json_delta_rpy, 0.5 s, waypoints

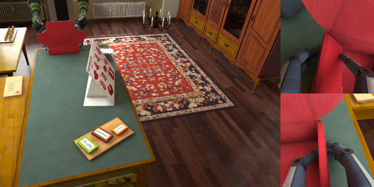R 592 -126 24, 66 -3 -75, -1 -100 4, 3, tips 0 -17 144, 12 3 148, -12 4 141. L 579 104 47, 64 -7 -77, 10 -98 17, 56, tips 0 41 145, 12 -31 147, -12 -33 146. Base. Camera 2434 101 942, -75 25 -61, 27 96 6

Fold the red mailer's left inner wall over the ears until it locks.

{"right": {"position": {"x": -0.3, "y": 0.9, "z": -2.0}, "rotation": {"roll": -0.1, "pitch": -1.9, "yaw": 0.2}, "grip": 0.00, "thumb": {"thumb_x": 0.0, "thumb_y": 27.4, "thumb_z": -15.3}, "index": {"index_x": 0.0, "index_y": -27.3, "index_z": -16.2}, "middle": {"middle_x": 0.0, "middle_y": -10.4, "middle_z": -5.5}}, "left": {"position": {"x": 3.4, "y": 8.7, "z": -17.4}, "rotation": {"roll": 7.8, "pitch": 5.2, "yaw": -3.6}, "grip": 0.42, "thumb": {"thumb_x": 0.0, "thumb_y": -0.1, "thumb_z": 0.5}, "index": {"index_x": 0.0, "index_y": 9.3, "index_z": 0.0}, "middle": {"middle_x": 0.0, "middle_y": -2.4, "middle_z": 0.0}}, "base": {"forward": 0.0, "left": -0.1, "turn_left": 0.0}}
